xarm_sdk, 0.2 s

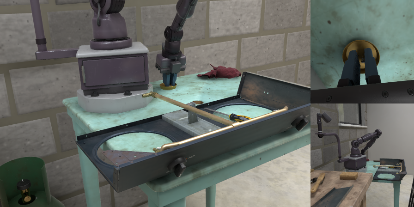R -97 200 25, -27 -6 -96, -20 98 0, 12. Camera 960 -32 307, -93 16 -32, 18 98 -4
arm.set_servo_cartesian([-96.6, 199.7, 25.1, -179.9, -15.8, -168.6])
arm.set_gripper_position(109)

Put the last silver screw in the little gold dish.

arm.set_servo_cartesian([-94.8, 199.9, 40.0, -179.9, -15.9, -168.5])
